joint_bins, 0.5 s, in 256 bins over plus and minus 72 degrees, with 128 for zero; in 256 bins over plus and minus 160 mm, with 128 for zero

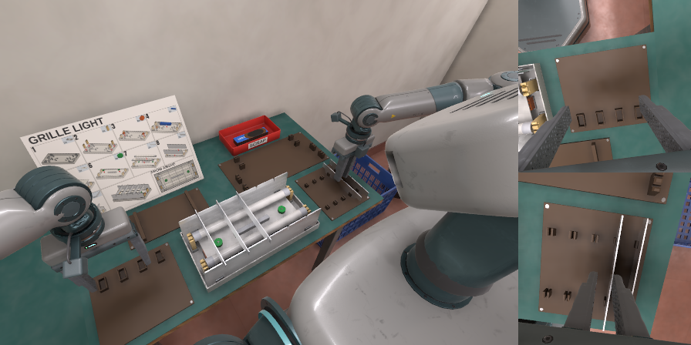R joints 102 70 -114 132 -95 77 -120, 432 -354 63, 0 1 -100, 3 -100 -1, 22. L joints 128 70 -123 138 100 -82 -114, 394 343 166, 0 0 -100, -3 100 0, 100. Torso joints 609. Base. Camera 54 221 734, 57 -37 -73, -51 -86 3

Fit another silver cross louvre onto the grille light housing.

128 129 128 127 128 128 126 44 128 128 128 128 128 128 128 198 128 128 128 128
